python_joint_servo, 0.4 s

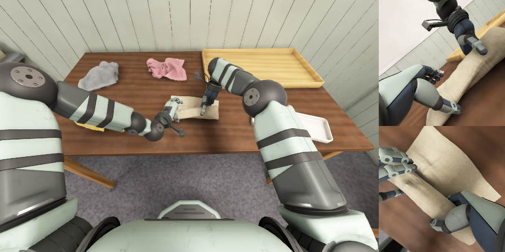R joints 106 -5 29 40 45 -82 -13, 530 -55 36, -82 31 -48, 51 1 -86, 26, tips 13 21 104, 17 61 106, 4 59 105, -10 62 102. L joints 120 21 33 121 -3 59 -33, 546 47 36, 50 -29 -82, -83 12 -54, 71, tips 13 3 105, 18 -81 105, 4 -81 105, -11 -81 102. Torso joints 601. Base. Head 0 55. Camera 127 1 523, 57 0 -82, 0 -100 0
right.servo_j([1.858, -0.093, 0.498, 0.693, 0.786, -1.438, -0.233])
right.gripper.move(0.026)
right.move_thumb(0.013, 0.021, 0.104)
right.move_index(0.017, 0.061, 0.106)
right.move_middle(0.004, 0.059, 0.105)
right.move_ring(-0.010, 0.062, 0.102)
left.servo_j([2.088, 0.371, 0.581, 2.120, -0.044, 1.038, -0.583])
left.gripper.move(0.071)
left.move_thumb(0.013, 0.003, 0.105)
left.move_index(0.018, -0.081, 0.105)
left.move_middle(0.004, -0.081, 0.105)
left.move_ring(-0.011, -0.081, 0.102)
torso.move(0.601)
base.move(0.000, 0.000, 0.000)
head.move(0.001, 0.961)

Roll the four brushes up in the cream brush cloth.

right.gripper.move(0.012)
right.move_thumb(0.013, 0.023, 0.104)
right.move_index(0.017, 0.057, 0.105)
right.move_middle(0.004, 0.060, 0.105)
left.servo_j([2.084, 0.376, 0.596, 2.116, -0.011, 1.023, -0.561])
left.gripper.move(0.050)
left.move_thumb(0.013, -0.008, 0.104)
left.move_index(0.018, -0.068, 0.105)
left.move_middle(0.004, -0.069, 0.105)
left.move_ring(-0.011, -0.068, 0.102)
